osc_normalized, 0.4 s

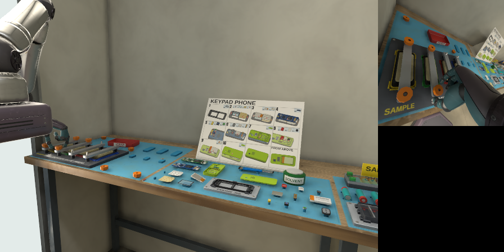R 406 273 859, 0 0 -100, 84 -55 0, 24, tips 14 20 124, 16 74 125, 6 43 74, -10 41 64, -22 40 58. Base. Camera -267 -685 1130, 89 43 -17, 44 -90 2

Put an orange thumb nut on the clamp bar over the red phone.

[-0.092, -0.376, 0.181, -0.002, 0.001, 0.311, 0.51, 0.000, 0.000, 0.000, 0.000, 0.000, 0.000, 0.000, 0.000, 0.000, 0.000, 0.000, 0.010, 0.002, -0.006, 0.008, 0.000, 0.000, 0.000]
